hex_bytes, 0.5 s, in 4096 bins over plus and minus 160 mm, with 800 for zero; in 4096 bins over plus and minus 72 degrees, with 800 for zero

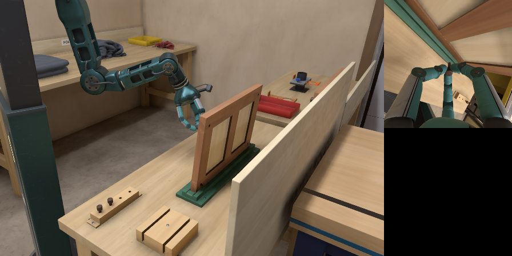R 34 480 1033, 36 80 -49, -35 -37 -86, 9, tips 0 -11 151, 13 7 151, -11 6 152. Base. Camera 1422, 1 43 90, 100 -3 0

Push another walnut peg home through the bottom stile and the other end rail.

B513AA5B6729A2C6E8D1A800800800800800800800800800800800800
